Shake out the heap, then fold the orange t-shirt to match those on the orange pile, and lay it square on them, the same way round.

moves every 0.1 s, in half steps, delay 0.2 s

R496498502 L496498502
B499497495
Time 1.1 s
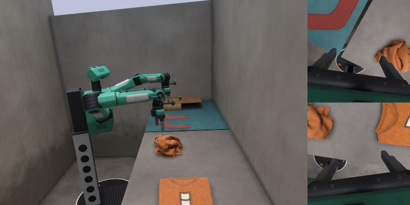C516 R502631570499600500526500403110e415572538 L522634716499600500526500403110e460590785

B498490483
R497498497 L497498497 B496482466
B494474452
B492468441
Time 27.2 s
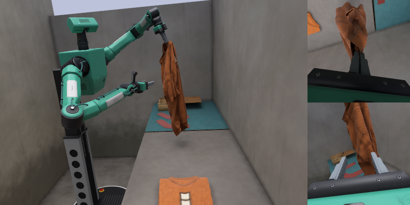C516 R490566618559500581581500441061e400578502 L528508665537593496549484585003e469481750

R499490507 L496498502493486499500
hold
hold
hold
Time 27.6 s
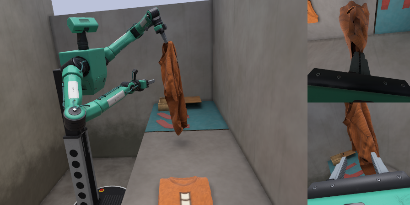C516 R491563619559500581581500441061e401581504 L528508665538593496534490593003e469481750

hold
hold
R495498503
R493498505 L497496503500498500500
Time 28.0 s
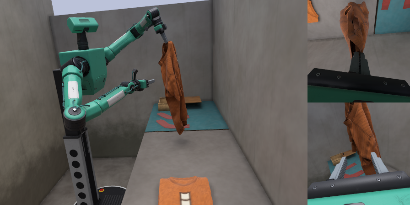C516 R491563619559500581581500441061e401581504 L528508665538593496534490593003e469481750

hold
L496498502
R497498503
hold
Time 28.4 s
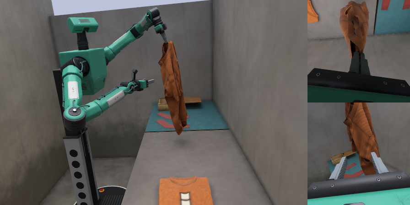C516 R491563620559500581581500441061e401581504 L528508665537593496534490594003e469481750

hold
hold
hold
hold
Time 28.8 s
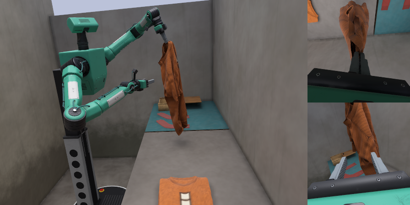C516 R491563620559500581581500441061e401581504 L528508665537593496534490594003e469481750

hold
hold
hold
hold
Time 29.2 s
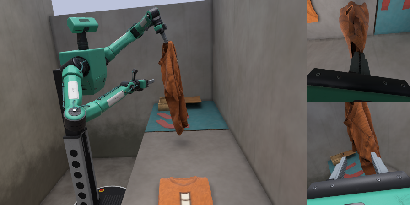C516 R491563620559500581581500441061e401581504 L528508665537593496534490594003e469481750

hold
hold
hold
hold
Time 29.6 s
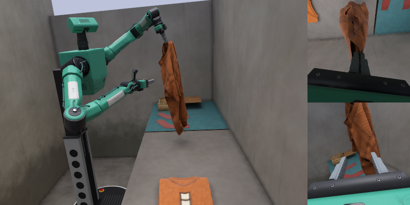C516 R491563620559500581581500441061e401581504 L528508665537593496534490594003e469481750

hold
hold
hold
hold
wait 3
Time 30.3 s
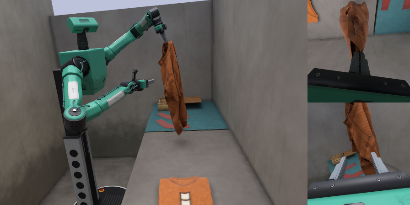C516 R491563620559500581581500441061e401581504 L528508665537593496534490594003e469481750

hold
hold
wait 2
R500496506
R519494518497496500500
